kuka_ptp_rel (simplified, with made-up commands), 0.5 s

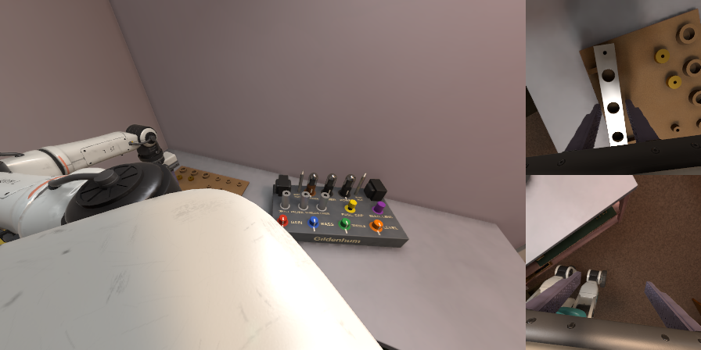R joints 110 63 -77 123 -64 110 -114, 330 -260 1093, 0 0 -100, 0 -100 0, 128. L joints 96 144 -105 99 -97 79 -100, 17 657 835, 0 0 -100, 84 54 0, 49. Torso joints 358. Base. Head 62 40. Camera 110 75 1337, 36 68 -64, 88 -47 0

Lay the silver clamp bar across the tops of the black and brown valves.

R: PTP_REL {A1 -0.05, A2 -0.01, A3 -0.03, A4 0.07, A5 -0.05, A6 -0.06, A7 0.04}
L: PTP_REL {A1 -1.79, A2 -0.51, A3 -0.57, A4 -0.18, A5 1.25, A6 -1.88, A7 0.12}
L: GRIP(26.1)
